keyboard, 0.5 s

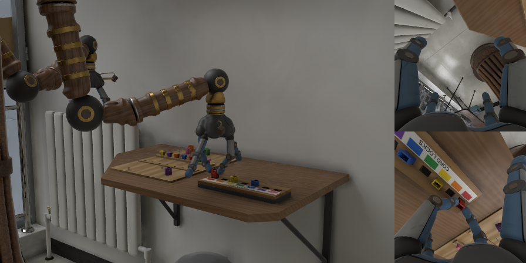R 58 376 1495, 0 100 0, -78 0 62, 19, tips 0 -19 179, 137 0 165, 0 20 179, -138 0 164. L -455 257 1986, 0 100 0, 88 0 -48, 195, tips 0 110 179, 110 0 179, 0 -110 179, -110 0 179. Camera 432, 0 17 99, 100 0 0

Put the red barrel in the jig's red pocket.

R> f4 x15
